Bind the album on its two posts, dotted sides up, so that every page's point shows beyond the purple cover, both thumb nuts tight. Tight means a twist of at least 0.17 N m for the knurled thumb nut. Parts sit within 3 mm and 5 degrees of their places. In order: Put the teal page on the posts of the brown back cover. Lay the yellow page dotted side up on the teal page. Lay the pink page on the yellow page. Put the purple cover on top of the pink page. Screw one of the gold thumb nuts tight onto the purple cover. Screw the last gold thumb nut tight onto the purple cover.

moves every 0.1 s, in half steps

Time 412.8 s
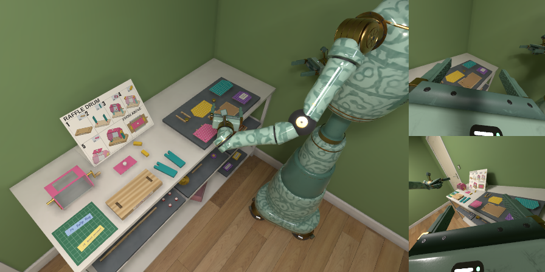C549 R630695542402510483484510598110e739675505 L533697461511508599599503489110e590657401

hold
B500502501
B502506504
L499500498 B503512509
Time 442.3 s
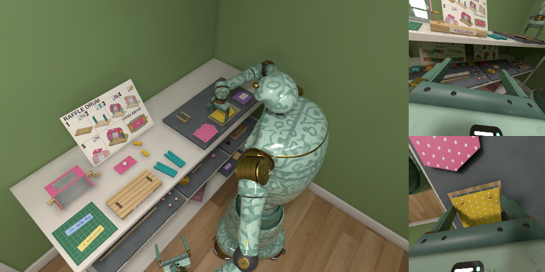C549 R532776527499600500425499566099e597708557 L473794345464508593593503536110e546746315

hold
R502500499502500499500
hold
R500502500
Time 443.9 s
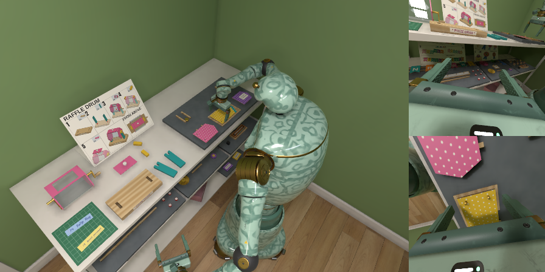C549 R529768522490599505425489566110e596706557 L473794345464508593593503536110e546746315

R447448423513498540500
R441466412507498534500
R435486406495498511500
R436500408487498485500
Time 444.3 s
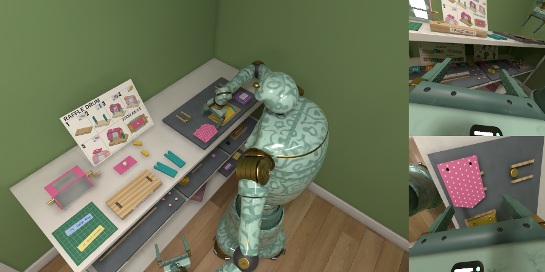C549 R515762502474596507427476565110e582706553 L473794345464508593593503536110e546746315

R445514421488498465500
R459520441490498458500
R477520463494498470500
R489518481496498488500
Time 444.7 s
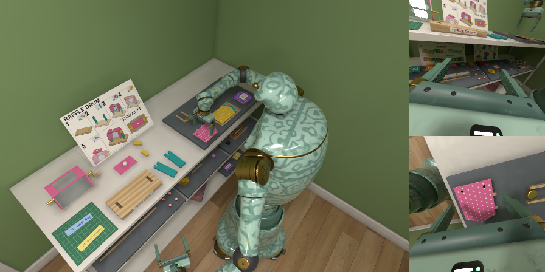C549 R507767491499600501423499564110e561707541 L473794345464508593593503536110e547746315

R497512492498500497500
R499506498
R500502500
hold
hold
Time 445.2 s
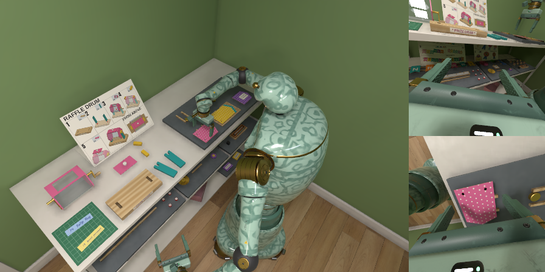C549 R507768490500600500424500565110e560708539 L473794345464508593593503536110e546746315

hold
R503516498501500502500
R505532494
R505538497
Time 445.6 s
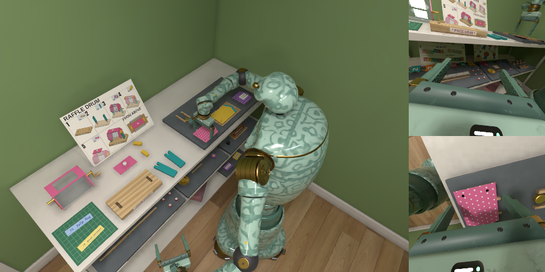C549 R508773489500600500424499564110e560710539 L473794345464508593593503536110e546746315

R502536499
R502526499
R502514499
hold
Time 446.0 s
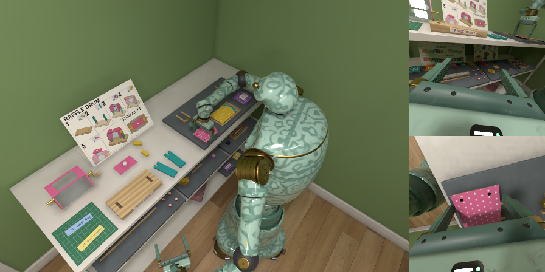C549 R508778489499600500424499565110e560714538 L473794345464508593593503536110e546746315

hold
R500500500500500500483
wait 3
R500500500500500500492
hold
hold
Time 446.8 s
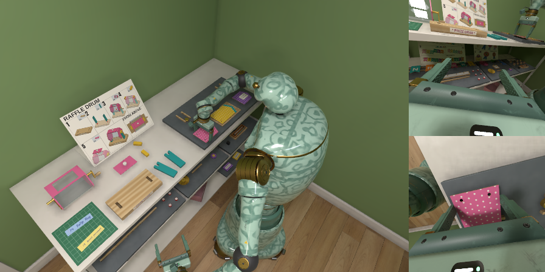C549 R508778489499600500424499565099e560714538 L473794345464508593593503536110e546746315

R503480505
R510460515
R531456544
R552464576
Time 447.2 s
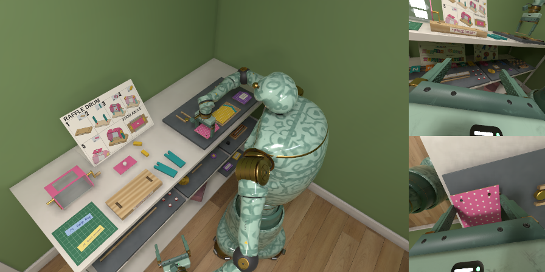C549 R511771494499600501424499565099e564709543 L473794345464508593593503536110e546746315

R565476594
R568488599499502498500
R568496602
R566502600
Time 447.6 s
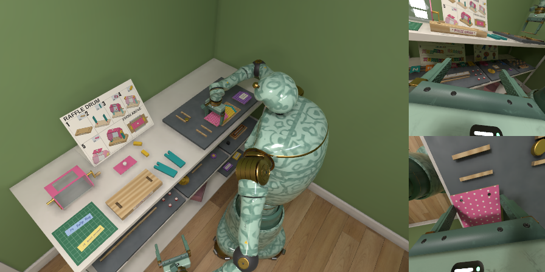C549 R525768515499600500424499565099e586705555 L473794345464508593593503536110e546746315

R559508586
R547512565501500497500
R530516543
R513516523
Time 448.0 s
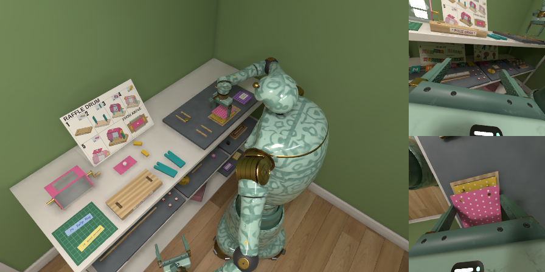C549 R535771530500600500424500565099e601704558 L473794345464508593593503536110e546746315

R506510508
R501504502
R500502500
hold
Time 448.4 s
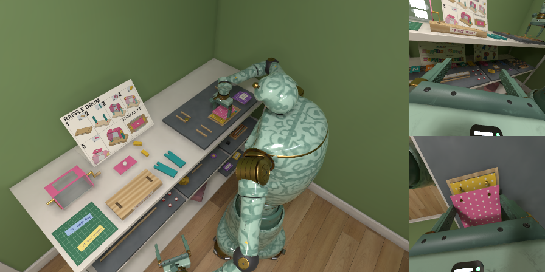C549 R536772531500600500424500565099e602704558 L473794345464508593593503536110e546746315

hold
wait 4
R501500497
R495500493
R493500490501500502500
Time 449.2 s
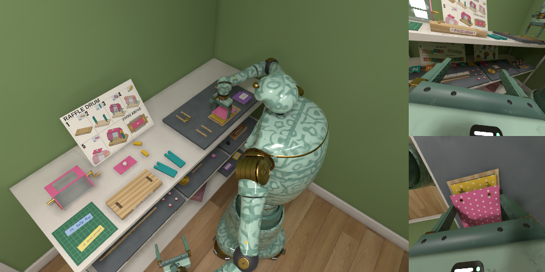C549 R535773530500600500424500565099e601705558 L473794345464508593593503536110e546746315

R493500490
R494500492
R494502492
R494502492
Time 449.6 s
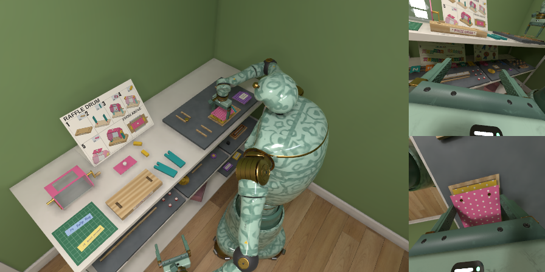C549 R534773528500600500424500565099e599705557 L473794345464508593593503536110e546746315

R494504492
R497504495
R499504498
R500506500
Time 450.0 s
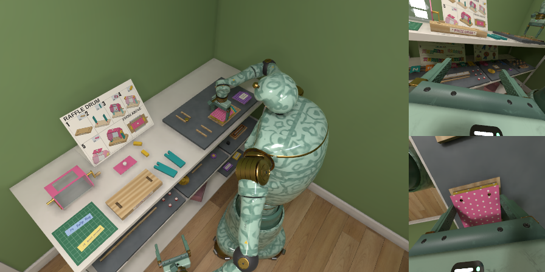C549 R533774527500600500424500565099e598706557 L473794345464508593593503536110e546746315

R500510500
R500510500
R500510500
R500510500
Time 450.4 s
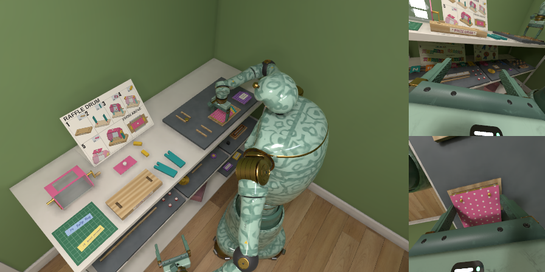C549 R533777527500600500424500565099e597707557 L473794345464508593593503536110e546746315

R500508500
hold
hold
R502500499500500500511
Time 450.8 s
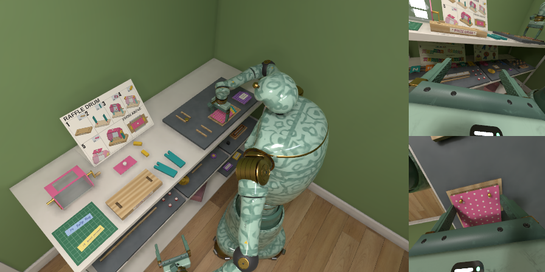C549 R533777528500600501424499565099e597707557 L473794345464508593593503536110e546746315

R503496501
R504478502
R507458510502500503500
R528448534512500514500
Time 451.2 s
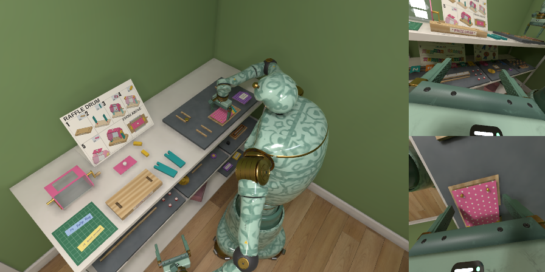C549 R534773528499600501424498565110e599705558 L473794345464508593593503536110e546746315

R549446561520500525500
R565454577525500526500
R572468584528500520500
R573480588523500509500
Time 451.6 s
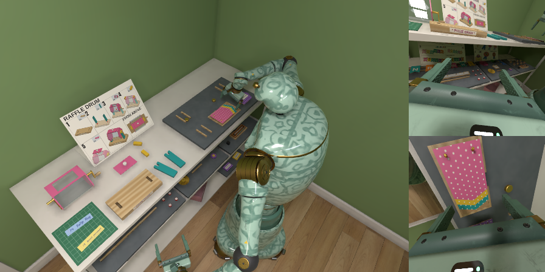C549 R549762547480596521427471562110e625700557 L473794345464508593593503536110e546746315

R575490591512502496500
R576502593495502486500
R573510588480502478500
R561516574471500476500
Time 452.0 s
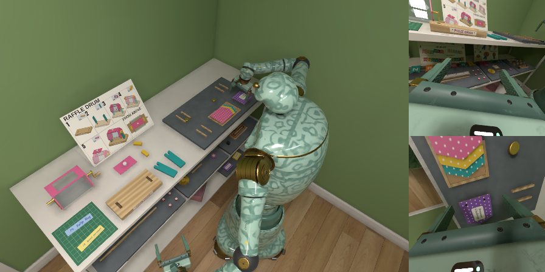C549 R565763566492599514425484564110e640698553 L473794345464508593593503536110e546746315

R547520558468500478500
R532520536476500487500
R517516517489500495500
R507510507
